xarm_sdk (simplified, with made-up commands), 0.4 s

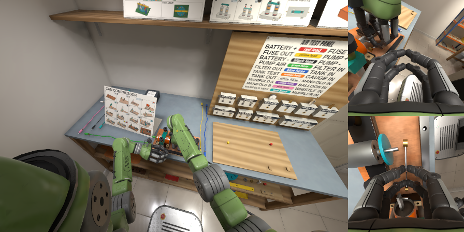R 499 74 37, 1 -10 -99, -98 18 -3, 0, tips 18 -7 146, 18 8 146, -18 5 144, -18 -4 144. L 398 140 78, 14 -91 -38, -92 -26 30, 0, tips 18 5 146, 18 -8 146, -18 -7 146, -18 6 146. Base. Camera 110 20 771, 65 15 -74, 23 -97 0
right.set_servo_cartesian([499.3, 74.5, 36.6, -178.3, -5.7, -100.4])
right.set_gripper_position(0)
right.move_thumb(17.9, -6.7, 146.1)
right.move_index(18.4, 7.9, 145.8)
right.move_middle(-18.4, 5.2, 144.4)
right.move_ring(-18.4, -3.6, 144.4)
left.set_servo_cartesian([398.0, 140.0, 78.4, 141.8, -60.9, -39.4])
left.set_gripper_position(0)
left.move_thumb(18.0, 4.9, 145.9)
left.move_index(18.4, -8.0, 145.6)
left.move_middle(-18.4, -6.6, 145.9)
left.move_ring(-18.4, 6.4, 146.0)
base.move(0.0, 0.0, 0.0)

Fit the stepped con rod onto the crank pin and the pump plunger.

right.set_servo_cartesian([498.0, 73.8, 38.9, -178.5, -6.1, -100.1])
right.move_thumb(18.0, 2.5, 141.6)
right.move_index(18.4, -5.4, 139.2)
right.move_middle(-18.4, -5.0, 139.6)
right.move_ring(-18.4, 6.2, 139.5)
left.set_servo_cartesian([397.9, 139.8, 78.4, 141.7, -60.9, -39.3])
left.move_thumb(18.0, 2.5, 144.6)
left.move_index(18.4, -5.2, 144.5)
left.move_middle(-18.4, -2.9, 144.2)
left.move_ring(-18.4, 2.9, 144.2)
base.move(0.1, 0.1, 0.0)
